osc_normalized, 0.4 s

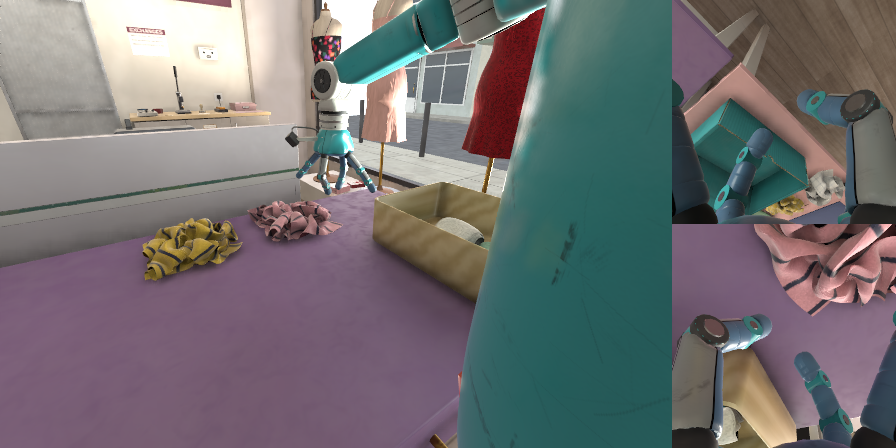R 464 -610 915, 0 1 -100, 0 -100 -1, 28, tips 0 -21 123, 96 0 108, 0 20 123, -96 0 108. L 267 266 1101, 1 1 -100, -94 33 -1, 30, tips 0 22 123, 95 0 110, 0 -21 123, -93 0 111. Base. Head -58 25. Camera 125 -78 1116, 48 -77 -42, -85 -53 0

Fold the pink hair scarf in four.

[0.045, -0.050, -0.090, -0.013, -0.018, -0.436, 0.56, 0.000, 0.000, 0.000, 0.000, 0.000, 0.000, 0.000, 0.000, 0.000, 0.000, 0.000, 0.000, 0.000, 0.000, 0.000, 0.000, 0.000, 0.000, 0.53, 0.000, 0.000, 0.000, 0.000, 0.000, 0.000, 0.000, 0.000, 0.000, 0.000, 0.000, 0.000, 0.000, 0.000, 0.000, 0.000, 0.000]
